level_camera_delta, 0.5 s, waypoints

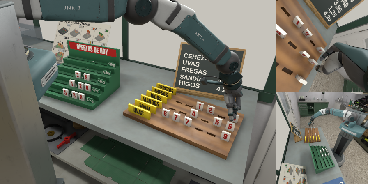R 377 483 676, 8 91 -40, 64 26 72, 11, tips 15 28 125, 15 65 125, 7 43 74. Base. Camera 567, 1 49 87, 100 -2 0

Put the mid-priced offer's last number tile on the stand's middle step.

R499533499500500500499t500500500i500500500m500500500 B500500500
